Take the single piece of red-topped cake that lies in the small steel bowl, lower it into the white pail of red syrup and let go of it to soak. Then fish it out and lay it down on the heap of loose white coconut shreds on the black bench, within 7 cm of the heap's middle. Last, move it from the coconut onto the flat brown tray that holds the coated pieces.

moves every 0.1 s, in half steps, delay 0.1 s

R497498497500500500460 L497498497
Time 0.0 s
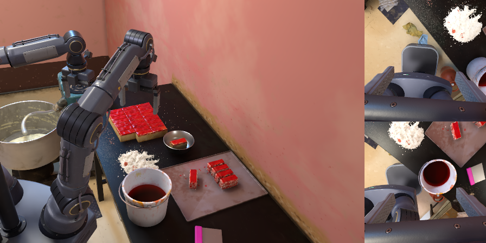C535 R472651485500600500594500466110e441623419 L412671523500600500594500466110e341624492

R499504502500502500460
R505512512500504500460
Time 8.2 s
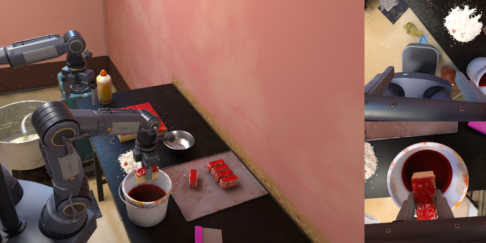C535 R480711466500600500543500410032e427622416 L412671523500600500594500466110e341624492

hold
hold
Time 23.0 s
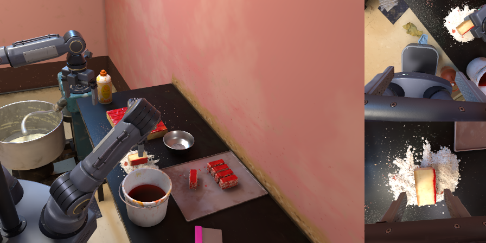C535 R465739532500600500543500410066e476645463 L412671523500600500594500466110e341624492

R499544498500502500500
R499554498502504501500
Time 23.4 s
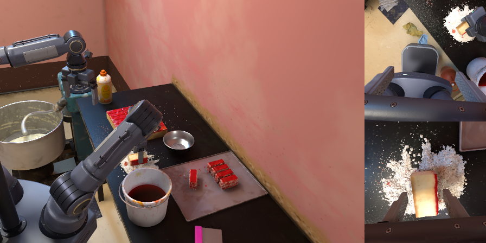C535 R465749532500600500541500409059e477648466 L412671523500600500594500466110e341624492

R498516499500500500497
hold
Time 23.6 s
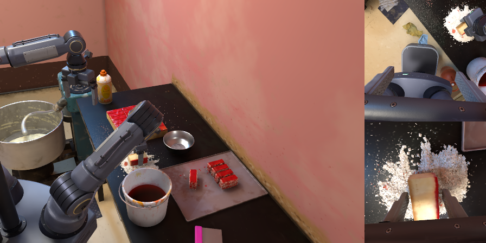C535 R465752532500600500541500409056e478649468 L412671523500600500594500466110e341624492

R498498499501500498497
hold
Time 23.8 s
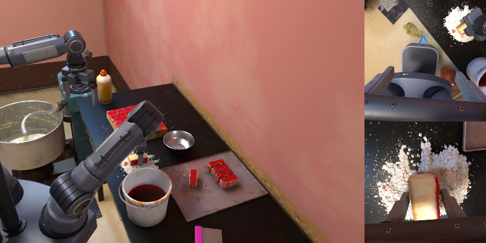C535 R465753532500600500541500409053e478650468 L412671523500600500594500466110e341624492

R499498498500500500497
hold
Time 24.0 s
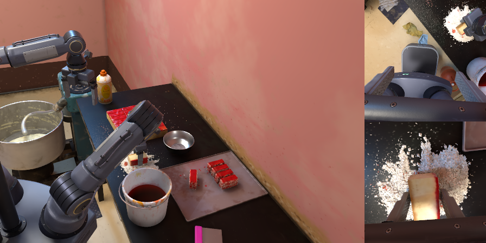C535 R465752532500600501541500409050e478649468 L412671523500600500594500466110e341624492

R498498499500500500497
hold
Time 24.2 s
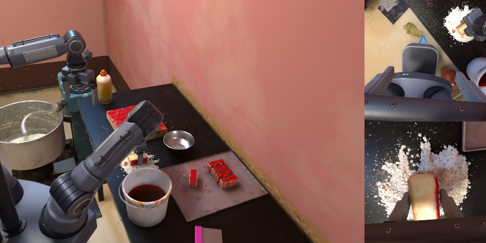C535 R465752532500600500541500409047e478649468 L412671523500600500594500466110e341624492

R498498499500500500497
hold
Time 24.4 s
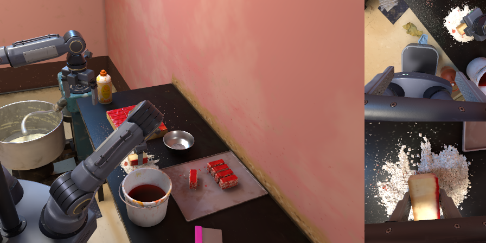C535 R465752532500600500541500409045e478649468 L412671523500600500594500466110e341624492

R499498498500500500497
hold
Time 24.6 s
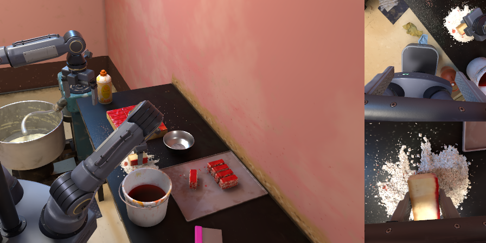C535 R465752532500600500541500409042e478649468 L412671523500600500594500466110e341624492

hold
R503486497
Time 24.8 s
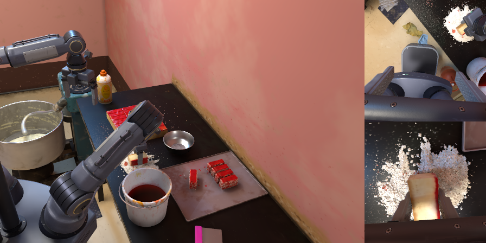C535 R465752532500600500541500409042e478649468 L412671523500600500594500466110e341624492

R512470495
R528450489e503484468
